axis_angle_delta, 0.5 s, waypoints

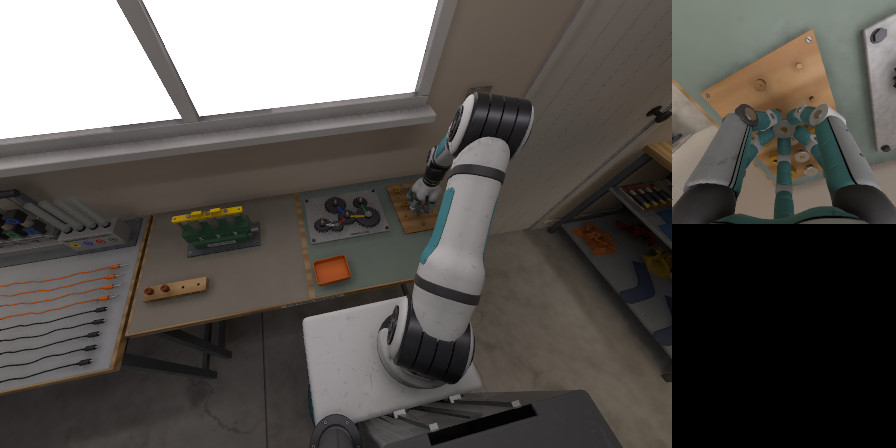R 553 -282 47, 1 0 -100, 99 16 1, 23, tips 0 -19 147, 18 -6 146, 12 16 146, -12 16 147, -19 -6 146. Base. Head -12 56. Camera 12 170 854, 55 -12 -83, -21 -98 0

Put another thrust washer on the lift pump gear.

position: 4.2 9.3 3.0; rotation: 0.52 0.84 0.17 0.1; gripper: 0.8; thumb: 0.0 0.9 -0.4; index: -0.9 0.4 -0.5; middle: -0.7 -0.8 -0.5; ring: 0.7 -1.1 -0.6; little: 1.0 0.3 -0.5
base: 0.0 0.0 0.0
head: -0.1 0.0
